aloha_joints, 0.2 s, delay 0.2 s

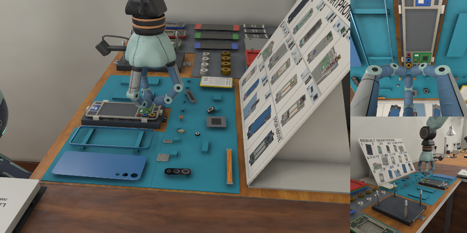R joints 9 19 110 3 39 -71, 428 -68 45, 0 0 -100, 49 87 0, 8, tips 0 -12 132, 10 6 133, -10 6 132. Torso joints 155. Base. Camera 559 -768 399, -11 87 -47, 99 12 0
[0.153, 0.340, 1.928, 0.052, 0.676, -1.245, 0.05, 0.000, -0.012, 0.132, 0.010, 0.006, 0.133, -0.010, 0.006, 0.132, 0.155, 0.000, 0.000, 0.000]

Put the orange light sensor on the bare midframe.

[0.104, 0.462, 1.769, 0.033, 0.711, -0.810, 0.08, 0.000, -0.014, 0.133, 0.012, 0.006, 0.133, -0.012, 0.007, 0.132, 0.155, 0.000, 0.000, 0.000]
